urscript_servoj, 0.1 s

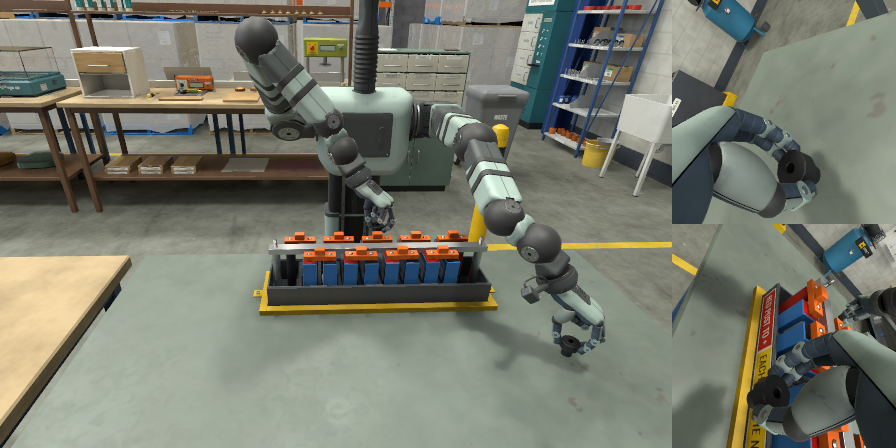R joints 140 13 44 135 13 13 -41, 354 12 124, 1 -1 -100, 49 87 0, 24, tips 12 20 104, 20 56 106, 6 58 106, -8 36 47. L joints 99 0 8 35 46 -30 24, 688 321 55, 1 0 -100, -50 -87 0, 25, tips 13 -19 104, 20 -56 105, 6 -57 105, -9 -37 47. Torso joints 787. Base. Camera 1181 -146 572, -88 6 -47, 6 100 2
servoj([2.4374, 0.2317, 0.7633, 2.3603, 0.2281, 0.2228, -0.7129]) # right
rq_move(178) # right
set_thumb([0.012, 0.020, 0.104]) # right
set_index([0.020, 0.056, 0.106]) # right
set_middle([0.006, 0.058, 0.106]) # right
set_ring([-0.008, 0.036, 0.047]) # right
servoj([1.7220, 0.0011, 0.1330, 0.6171, 0.8115, -0.5319, 0.4139]) # left
rq_move(177) # left
set_thumb([0.013, -0.019, 0.104]) # left
set_index([0.020, -0.056, 0.105]) # left
set_middle([0.006, -0.057, 0.105]) # left
set_ring([-0.009, -0.037, 0.047]) # left
set_torso([0.787])
set_base([0.000, 0.000, 0.0000])

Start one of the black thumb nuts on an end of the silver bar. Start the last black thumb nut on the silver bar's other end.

servoj([2.4519, 0.2376, 0.7661, 2.3630, 0.2317, 0.2112, -0.7033]) # right
rq_move(224) # right
set_thumb([0.014, 0.039, 0.099]) # right
set_index([0.019, 0.047, 0.103]) # right
set_middle([0.005, 0.048, 0.102]) # right
servoj([1.7523, 0.0120, 0.1579, 0.6714, 0.8163, -0.4972, 0.4093]) # left
rq_move(224) # left
set_thumb([0.014, -0.037, 0.099]) # left
set_index([0.018, -0.047, 0.103]) # left
set_middle([0.005, -0.050, 0.102]) # left
set_base([0.000, 0.000, -0.0002])
